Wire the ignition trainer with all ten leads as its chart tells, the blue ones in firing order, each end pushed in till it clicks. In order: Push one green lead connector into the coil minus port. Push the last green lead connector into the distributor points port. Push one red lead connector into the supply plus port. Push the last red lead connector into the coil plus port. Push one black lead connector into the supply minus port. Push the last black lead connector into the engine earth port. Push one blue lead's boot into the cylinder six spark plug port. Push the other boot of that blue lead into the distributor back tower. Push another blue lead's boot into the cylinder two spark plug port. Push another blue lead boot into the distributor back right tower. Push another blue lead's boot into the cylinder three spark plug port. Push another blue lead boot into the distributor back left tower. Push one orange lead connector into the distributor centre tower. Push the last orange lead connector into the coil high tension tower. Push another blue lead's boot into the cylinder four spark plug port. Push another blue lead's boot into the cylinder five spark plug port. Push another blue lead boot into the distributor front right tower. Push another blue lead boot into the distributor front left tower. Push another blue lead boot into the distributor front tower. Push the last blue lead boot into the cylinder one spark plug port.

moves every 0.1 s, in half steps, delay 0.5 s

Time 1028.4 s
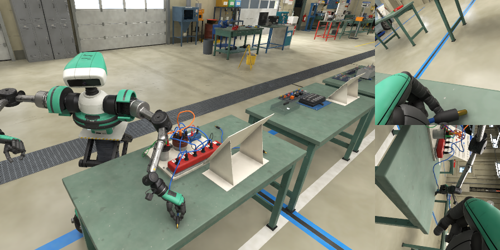C529 R294687482536564432592488538015t515526624i515569625m506543574r490540566l479539559e234649583 L498724434516596478402519509002t515466624i516442625m507456571r490460563l479461556e470653526

Lt501495499i501504499m500500499r500500499l500500499
Lt499500500i500500501m500500502r500500501l500500501
Lt500501500i500499500m500500502
Lt500502500i500499500
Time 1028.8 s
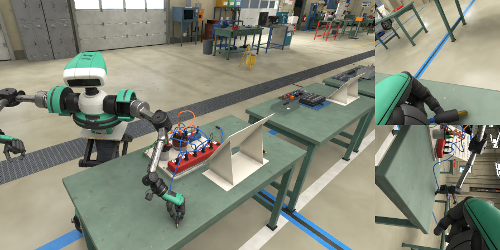C529 R294687482536564432592488538015t515526624i515569625m506543574r490540566l479539559e234649583 L498724434516596478402519509003t515467624i516442625m507456566r490460559l479460554e470653526

Lt500502500i500498499r500500501
Lt500503500i499497500
Lt500508500i499490500m500500502r500500502l500500502
Li499490500m500501504l500500503
Lm500501505r500500502
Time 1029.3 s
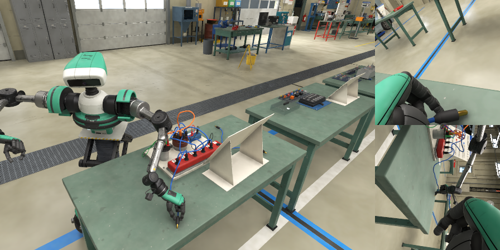C529 R294687482536564432592488538015t515526624i515569625m506543574r490540566l479539559e234649583 L498724434516596478402519509005t514468624i516441626m507456567r490460559l478460554e470653526

Li500496500r500500502
Lr500500502l500500502
Lt501501500m499500502r500500502
L500498500r500500502
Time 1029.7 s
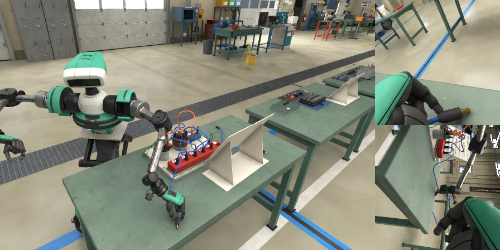C529 R294687482536564432592488538015t515526624i515569625m506543574r490540566l479539559e234649583 L498724434516596478402519509014t514474624i515435625m507456568r490460561l478460555e470653526

L499496502r500500502l501501501
L499494502
hold
hold
hold
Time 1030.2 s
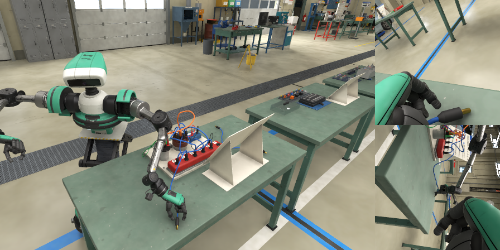C529 R294687482536564432592488538015t515526624i515569625m506543574r490540566l479539559e234649583 L499724434516596478402519509020t515478624i515429625m506457574r490460564l478460559e470653526

L499500497
L498500495
L495502491
L494502489502498501500
hold
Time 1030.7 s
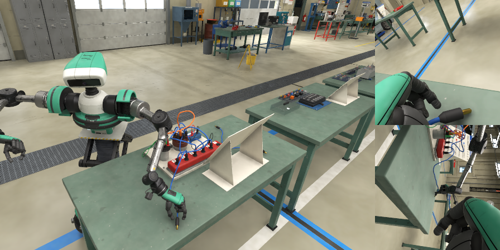C529 R294687482536564432592488538015t515526624i515569625m506543574r490540566l479539559e234649583 L498724434516596478402519509020t515478624i515429625m506457574r490460566l479461559e471653527

L499500497
hold
hold
hold
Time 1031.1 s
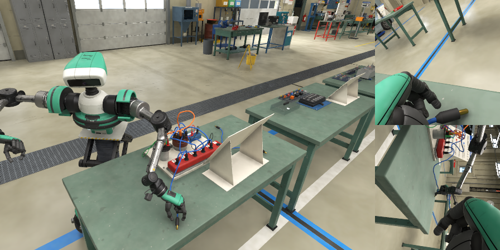C529 R294687482536564432592489538015t515526624i515569625m506543574r490540566l479539559e234649583 L498724432516596479402518509020t515478624i515429625m506457574r490460566l479461559e469653525

Lt500496500i500505500
hold
Lt500496500i500505500
Lt500497500i500505500
Lt500497500i500505500
Lt500497500i500505500
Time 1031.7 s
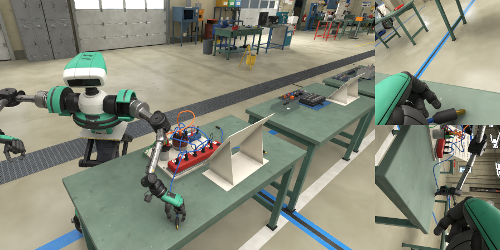C529 R294687482536564432592488538015t515526624i515569625m506543574r490540566l479539559e234649583 L498724432516596479402518509019t515477624i515429625m506457574r490460566l479461559e468653524

Lt499496500i500506500
Li500506500
Lt500496500i501506500
Lt500501500i500502499
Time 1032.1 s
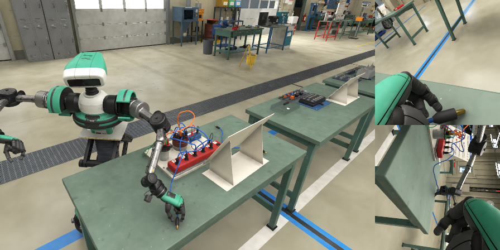C529 R294687482536564432592488538015t515526624i515569625m506543574r490540566l479539559e234649583 L498724432516596479402518509012t515473624i516436626m506457574r490460566l479461559e468653524

Lt501493498i501508497m500500499r500499499l500500499
Lt501486495i502514494m501500497r500500497l500500497
Lt502480493i503517493
Li503517493m500500497r500500497
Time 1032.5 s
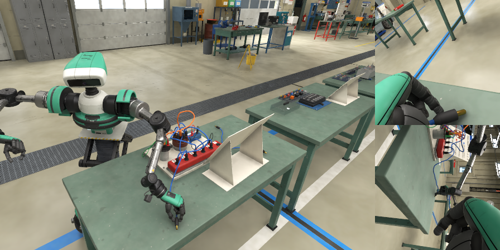C529 R294687482536564432592488538015t515526624i515569625m506543574r490540566l479539559e234649583 L498724432516596479402518508006t515470624i516441626m506457574r490460566l479461559e468653524

Lm500500497r500500497l501499498
Li503517493m500500497l501499498
Lm500500497r500500497l501499498
Lm500500497l500500498
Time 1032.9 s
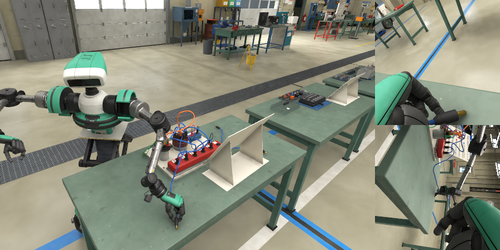C529 R294687482536564432592488538015t515526624i515569625m506543574r490540566l479539559e234649583 L498724432516596479402518508003t515468623i516444625m507457572r491460563l479461557e468653524

Lm500500497r499500497l500500498
Lt501491498i501509497m500500499r500500499l500500499
Lt500501500i500501500m500500502r500500501l500500501
Li500499500m500500502
Lt500501500i500499500
Lt500501500i500498500
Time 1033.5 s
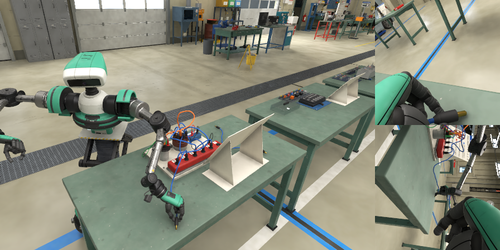C529 R294687482536564432592488538015t515526624i515569625m506543574r490540566l479539559e234649583 L498724432516596479402518509002t515467623i516444625m507456567r491460559l479460553e468653524

Lt500502500i499498500
Lt500509500i499488500m500500502r500500502l500500502
Lm500501503r500499503l500500503
Lt501506500m500501504r500500504
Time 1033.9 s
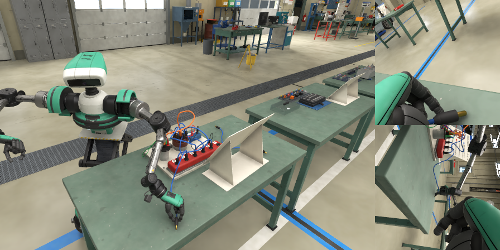C529 R294687482536564432592488538015t515526624i515569625m506543574r490540566l479539559e234649583 L498724432516596479402518509006t514469624i516442625m507456568r491460560l479460554e468653524

Lt501501500r499499503
Lm500500502r499500502l500500502
Li500499500m500499502r500500502
L500498500
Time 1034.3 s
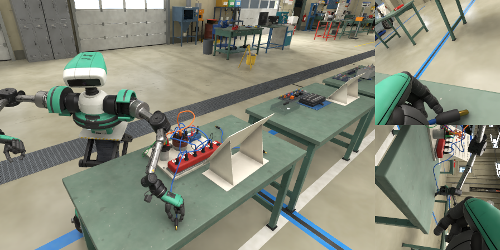C529 R294687482536564432592488538015t515526624i515569625m506543574r490540566l479539559e234649583 L498724432516596479402518509017t514476624i515433625m507456570r491460561l478460556e468653524

L500496500l500501501
L499494502
Ll501501501
hold
L500500500
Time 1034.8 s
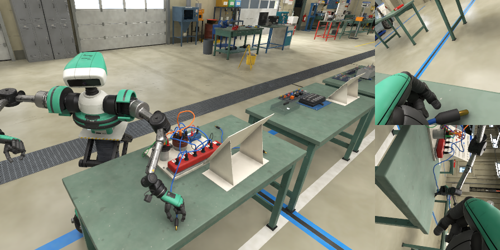C529 R294687482536564432592488538015t515526624i515569625m506543574r490540566l479539559e234649583 L498724432516596479402518509020t515477624i515429625m507457574r490460565l478460559e468653524

hold
L499500497
L496502494500502500500
L494502493500504500500t500496501i500505500
hold
L498500499i500505500
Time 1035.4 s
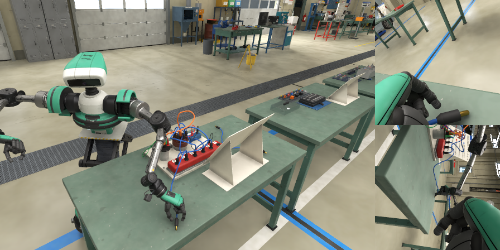C529 R294687482536564432592488538015t515526624i515569625m506543574r490540566l479539559e234649583 L497723432516596479402518508020t515477624i515428625m507456574r490460566l479461560e469653524

Lt500495500i500505500
Lt500494500i500505500
Li501505500
Lt500495500i501505500
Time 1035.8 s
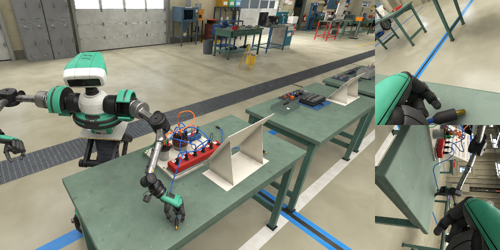C529 R294687482536564432592488538015t515526624i515569625m506543574r490540566l479539559e234649583 L497724431516597479402518510016t515475625i515432625m507456574r490460566l479461560e468653524

Lt500495500i501505500
Lt500499500i500501500
Lt501492497i501508497m499500499r500500499l500500499
Lt501484494i502516494m500500497r500500497l500500497
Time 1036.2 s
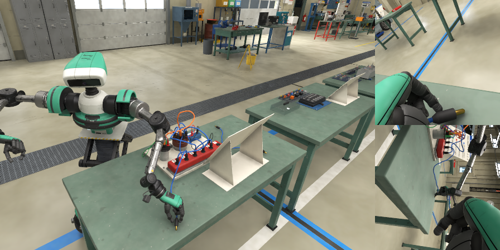C529 R294687482536564432592488538015t515526624i515569625m506543574r490540566l479539559e234649583 L496724430516596479402518510007t515469625i515437626m507456574r490460566l479461560e468654524

Lt502478491i503521491
Lt502479492m500500497r500500497l501500497
Li504521492m500500497r500500497l501499497
Lt501484494i503517493m500500497
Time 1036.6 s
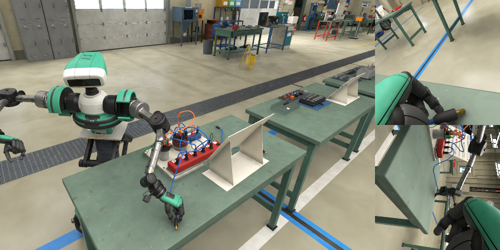C529 R294687482536564432592488538015t515526624i515569625m506543574r490540566l479539559e234649583 L497724431516596479402518510005t515467625i516439626m507456574r490460566l479461560e468654524

Lt501490497i502511496m500500497r499500497l500500498
Lt501492498i501509497m500500497r499500497l500500498
L502490501m500500497l500500498
L502472501m500500497r500499498l500499498e504482502
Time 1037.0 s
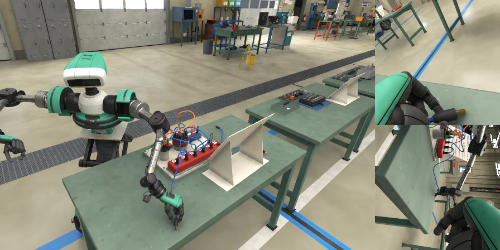C529 R294687482536564432592488538015t515526624i515569625m506543574r490540566l479539559e234649583 L497724430516596479402518510002t515465624i516441625m506456570r491460562l479461556e468654524

L500462500m500500497
L499464502
L500476500t502490497m500499498r500499499l500499499
L500490500
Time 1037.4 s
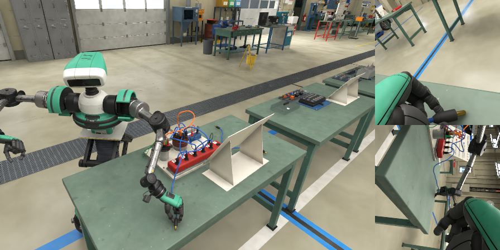C529 R294687482536564432592488538015t515526624i515569625m506543574r490540566l479539559e234649583 L497723430516596479402518510004t515467624i516441625m507456566r490460558l479460553e468653524

hold
Lr500499499
hold
Lt502486496i501513496r500499500
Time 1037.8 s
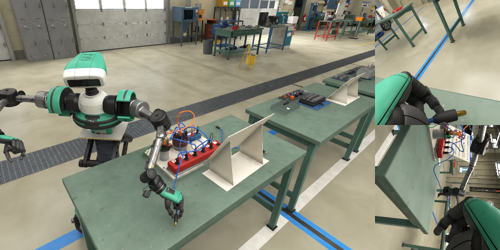C529 R294687482536564432592488538015t515526624i515569625m506543574r490540566l479539559e234649583 L497717431516596479402518510004t515467624i517441625m507455563r490459557l478459552e469650525

Lt503483494i502516494
hold
Lt503483494r499499499
hold
hold
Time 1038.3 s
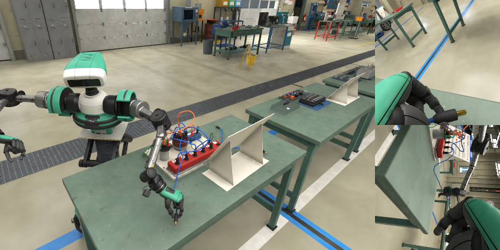C529 R294687482536564432592488538015t515526624i515569625m506543574r490540566l479539559e234649583 L497716431516597479402518510004t515466624i517441625m507455563r490458556l478459551e469650525

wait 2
L489480508504504497500t502486495i502514495
L478460518507508494500t502488496i502512496
L468444527514518489500t501489497i501511497
L460442530521528483500t502487496i502512496
L457444531525534481500t502486495i502514495
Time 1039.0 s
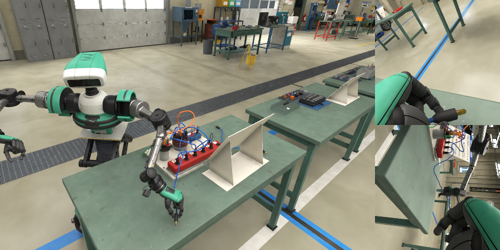C529 R294687482536564432592488538015t515526624i515569625m506543574r490540566l479539559e234649583 L497717431516597479402518510003t516466624i516441625m507455563r490457556l478459551e469650525

L460450530527534480500t502484495i503515494
L460454530527534480500t502483494i503516494
L457456531527534480500t502481493i503518493
L455458530527534480500
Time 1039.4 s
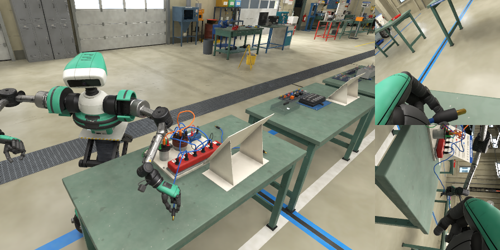C529 R294687482536564432592488538015t515526624i515569625m506543574r490540566l479539559e234649583 L491708435520597485405523521003t516466624i516441625m507455563r490457556l478459551e473645530

L454462531527534480500
L453462533527536480500
L453464535527534480500t501482494
L450464536527534480500
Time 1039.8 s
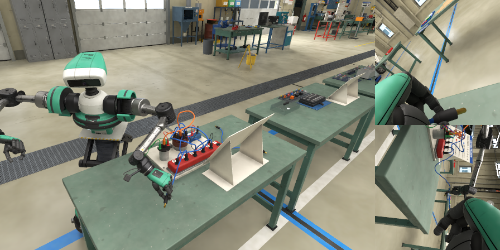C529 R294687482536564432592488538015t515526624i515569625m506543574r490540566l479539559e234649583 L484699441530595496416529545003t516466624i516441625m507455563r490457556l478459551e476642534

L447464537527534480500
L444464540526532481500
L440466543526532481500
L437466545526532481500
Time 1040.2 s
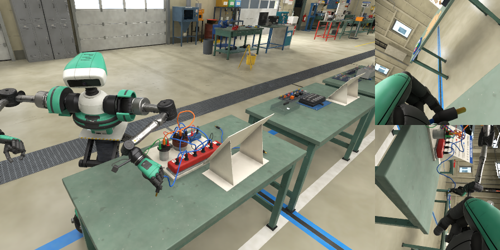C529 R294687482536564432592488538015t515526624i515569625m506543574r490540566l479539559e234649583 L473689449546589505438528574003t516465624i516441625m507455563r490457556l478459551e478638538

L433466548524530482500e489470499
L427468552521528483500
L426468554520524485500
L430472549516518490500e477468487
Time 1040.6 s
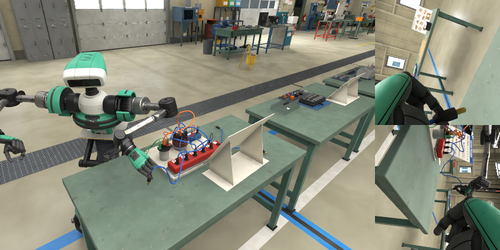C529 R294687482536564432592488538015t515526624i515569625m506543574r490540566l479539559e234649583 L462681457560579509462519591003t516466624i516441625m507455563r490457556l478459551e478635540

L440476543511510494500e475462488
L456484532506504496500
L469490523
L484496510t501485495i502514495
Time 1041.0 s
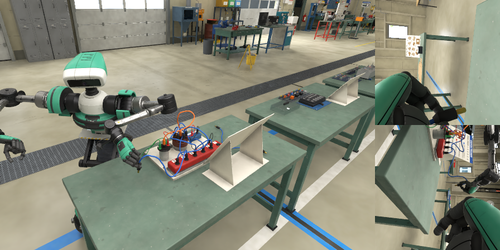C529 R294687482536564432592488538015t515526624i515569625m506543574r490540566l479539559e234649583 L447674467572569506486507599003t516466624i516441625m507455563r490457556l478459551e476630539

L496498503t501490497i502509497
Lt500492498i501507498
hold
hold
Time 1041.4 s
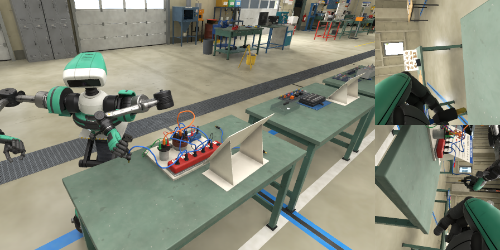C529 R294687482536564432592488538015t515526624i515569625m506543574r490540566l479539559e234649583 L436669476576565505493500600003t516466624i516441625m507455563r490457556l478459551e471624537

hold
hold
hold
hold
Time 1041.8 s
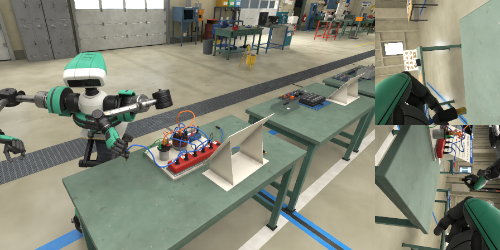C529 R294687482536564432592489538015t515526624i515569625m506543574r490540566l479539559e234649583 L435669476576565505493500600004t515466624i516441625m507455563r490457556l478459551e471624537

hold
hold
hold
hold
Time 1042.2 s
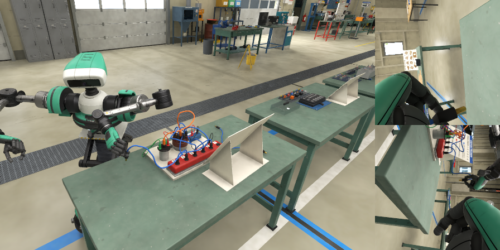C529 R294687482536564432592488538015t515526624i515569625m506543574r490540566l479539559e234649583 L435669476576565506492500600004t515466624i516441625m507455563r490457556l478459551e471624537

hold
hold
hold
hold
hold
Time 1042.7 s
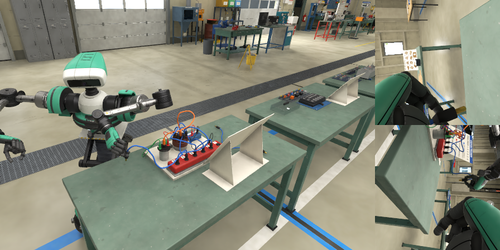C529 R294687482536564432592488538015t515526624i515569625m506543574r490540566l479539559e234649583 L435669476576565506492500600004t515466624i516441625m507455563r490457556l478459551e471624537

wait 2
Lt501490497i502510497
Lt502484495i503515495m500500501r500500501
Lt502483494i503516494
Lt501482494i502516494
Lt502483494r500500499
Lm500500499
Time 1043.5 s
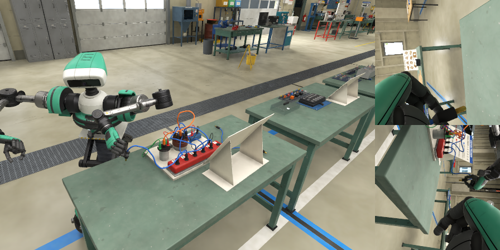C529 R294687482536564432592488538015t515526624i515569625m506543574r490540566l479539559e234649583 L435669476576565506492500600004t515466624i516441625m507455563r490457556l478459551e471624537

hold
hold
hold
hold
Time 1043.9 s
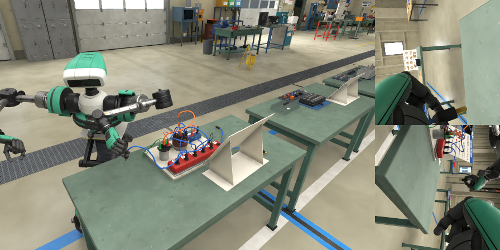C529 R294687482536564432592488538015t515526624i515569625m506543574r490540566l479539559e234649583 L435669476576565506492500600002t515465624i516441625m507455563r490457557l478459551e471624537

hold
hold
hold
hold
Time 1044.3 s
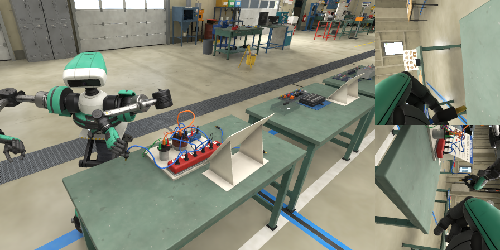C529 R294687482536564432592488538015t515526624i515569625m506543574r490540566l479539559e234649583 L435669476576565506492500600002t515465624i516441625m507455563r490457556l478459551e471624537

hold
L498500499
L495500497 B499501501
L491498496 B498502501
L492498494 B497503501
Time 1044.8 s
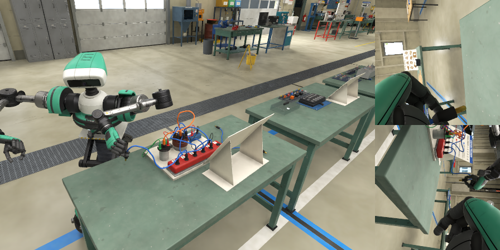C529 R294687482536564432592488538015t515526624i515569625m506543574r490540566l479539559e234649583 L435669476576565506492500600002t515465624i516441625m507455563r490457556l478459551e471624537

L491500491499502502500 B496504502
L485500489 B495505503
L484500488500502500500 B494506503
L480500486 B493507503
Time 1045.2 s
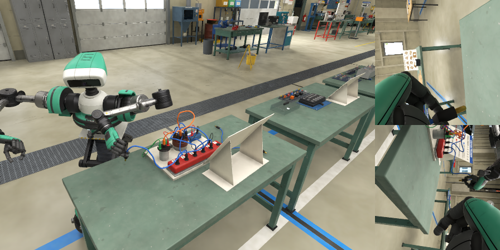C529 R294687482536564432592488538015t515526624i515569625m506543574r490540566l479539559e234649583 L434669476576565506492500600002t515465624i516441625m507455563r490457556l478459551e471623536

L478498485 B493508504
L476498484500502500500 B492508504
L476500480 B491509504
L472500480500502500500 B491509505
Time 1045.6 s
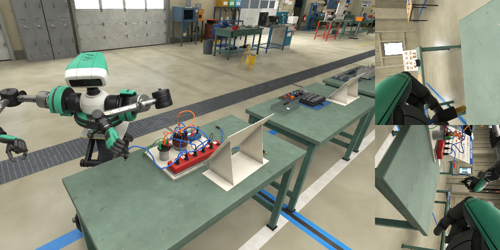C529 R297687484536564432592488538015t515526624i515569625m506543574r490540566l479539559e237649584 L434669476575566505493500600002t516465624i516441625m507455563r490457556l478459551e471622536

L470500479 B490510505
L469502477500504500500e469488481 B490511505
L467500476e469490481 B489511505
L469498477499502502500t501481493i503518493e470496479 B489511506
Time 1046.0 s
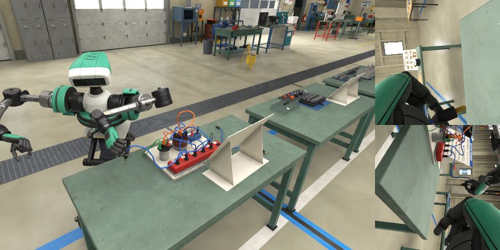C529 R302687486537564433591489539015t515526624i515569625m506543574r490540566l479539559e240649586 L434669476575565506493500600002t516465624i516441625m507455563r490457556l478459551e470621537

L465500475499502502500e468498478 B488512506
L464498474500504500500 B488512506
L465502475 B488512506
L465500475500504500500 B488512506
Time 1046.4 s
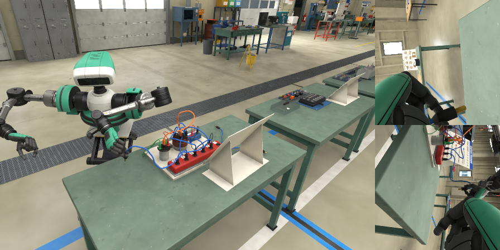C529 R308687489538564433591489541015t515526624i515569625m506543574r490540566l479539559e245649588 L434669476576565505493500600002t516465624i516441625m507455563r490457556l478459551e469619538

L464500472 B488512506
L464498472 B488512506
L464500474499502502500 B488512506
L465500475499504502500 B488512506
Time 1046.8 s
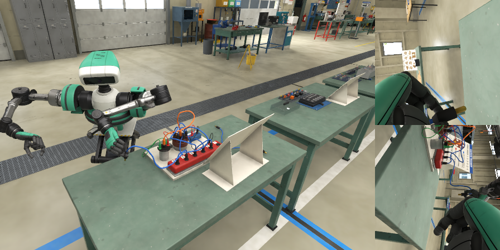C529 R315687493539564434590489542015t515526624i515569625m506543574r490540566l479539559e251649591 L435669476575565506493500600002t515465624i516441625m507455563r490457556l478459551e468619539

L467500476 B489512506
L467500476500504500500 B489511506
L467500476 B489511505
L468500478e466500488 B490511505
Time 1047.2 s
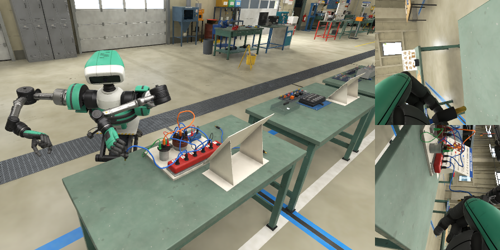C529 R322687497540564434589489544015t515526624i515569625m506543574r490540566l479539559e255649593 L435669476576565506492500600002t515465624i516441625m507455563r490457556l478459551e467620541

L472500480500502500500 B491510505
L474500479 B491509505
L474502481500502500500 B491509504
L475500484 B492508504
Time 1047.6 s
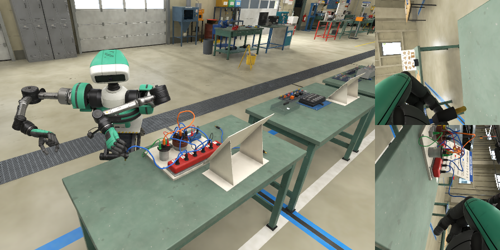C529 R330687501542564435588489545015t515526624i515569625m506543574r490540566l479539559e262649597 L435669477575566506493500600002t515465624i516441625m507455563r490457556l478459551e466621544

L481498484498502499500 B493507504
L483500485 B494506503
L484500488500502500500 B494506502
L485500489 B495505502
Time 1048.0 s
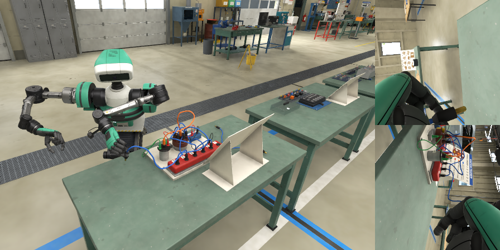C529 R335687504543564436588489547015t515526624i515569625m506543574r490540566l479539559e266649599 L435669477575566506492500600002t515465624i516441625m507455563r490457556l478459551e464622547

L488500492500502500500 B496504502
L492500494 B497503502
L494500495
B499501501
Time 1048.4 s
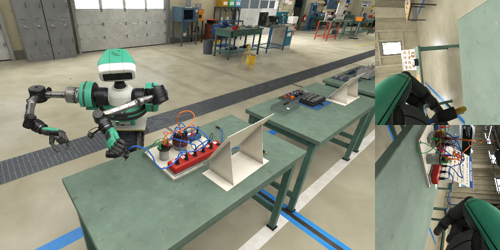C529 R339687507543564436587489548015t515526624i515569625m506543574r490540566l479539559e269649601 L435669477575565506492500600002t515465624i516441625m507455563r490457556l478459551e463623549

hold
hold
hold
hold
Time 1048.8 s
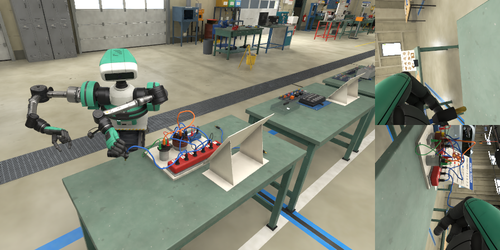C529 R342687508544564437587489548015t515526624i515569625m506543574r490540566l479539559e270649601 L435669477575565505493500600002t515465624i516441625m507455563r490457556l478459551e463624550

hold
hold
L496494522500504500500t503482493
L493488548499510497500
